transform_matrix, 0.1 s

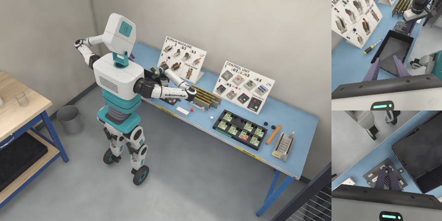R 356 -162 59, 1 -1 -100, 68 73 0, 12. L 366 159 251, 33 -47 -82, -82 -57 0, 48. Base. Camera -896 -994 1505, 57 36 -74, 57 -82 4
right matrix: -0.731 0.683 0.006 0.356 0.682 0.731 -0.006 -0.162 -0.009 0.000 -1.000 0.059; gripper: 0.012
left matrix: 0.471 -0.819 0.329 0.366 -0.668 -0.574 -0.473 0.159 0.576 0.003 -0.818 0.251; gripper: 0.048
base: 0.000 0.000 0.000

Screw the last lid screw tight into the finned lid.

right matrix: -0.963 0.268 0.004 0.355 0.268 0.963 -0.010 -0.165 -0.006 -0.008 -1.000 0.059
